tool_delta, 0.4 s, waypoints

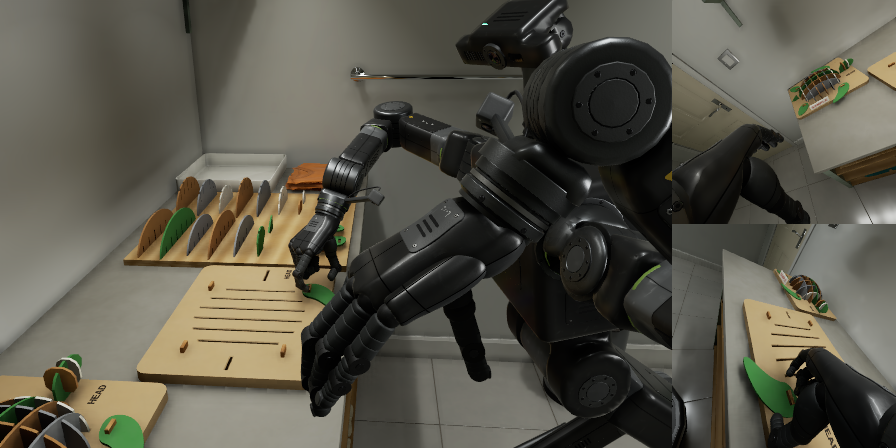R -38 523 963, 6 99 -12, -69 -5 -72, 37, tips 14 11 112, 15 83 114, 6 43 68, -10 41 59, -22 40 54. L 45 253 333, 0 100 0, 100 0 10, 96, tips 15 12 123, 21 -106 124, 4 -106 125, -13 -107 122, -28 -104 102. Base. Camera 1362, 0 38 93, 100 1 0

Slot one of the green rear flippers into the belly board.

R407381461501493493501t501500502i500500501m500500506r500500506l500500505 L501501499500500500500
